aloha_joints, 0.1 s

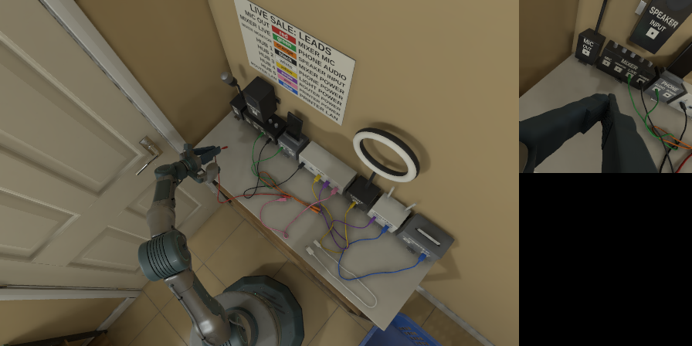R joints -48 31 97 101 -52 107, 615 369 952, 84 -22 -50, -17 -97 14, 0. Torso joints 20. Base. Camera 273 -177 2046, 27 28 -92, 45 -88 -14
[-0.844, 0.539, 1.684, 1.771, -0.907, 1.862, 0.00, 0.020, 0.000, 0.000, 0.000]

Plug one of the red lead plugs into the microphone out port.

[-0.843, 0.592, 1.720, 1.541, -0.940, 2.070, 0.00, 0.020, 0.000, 0.000, 0.000]
